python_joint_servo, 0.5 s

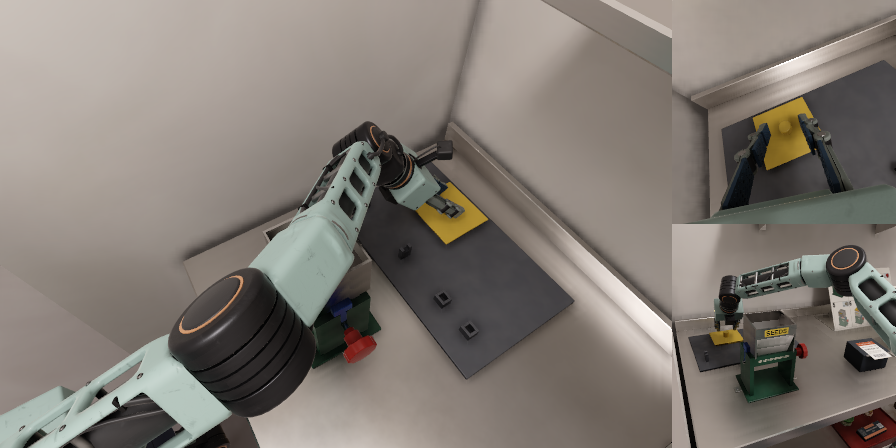R joints 9 66 54 69 -97 50 -103, 807 168 74, 66 -9 -75, -13 -99 0, 52. Torso joints 345. Base. Camera 385 -168 723, 26 50 -83, 87 -50 -3
arm.servo_j([0.159, 1.160, 0.944, 1.212, -1.692, 0.871, -1.800])
arm.gripper.move(0.052)
torso.move(0.345)
base.move(0.000, 0.000, 0.000)

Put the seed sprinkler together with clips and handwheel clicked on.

arm.servo_j([0.133, 1.211, 0.912, 1.157, -1.709, 0.839, -1.801])
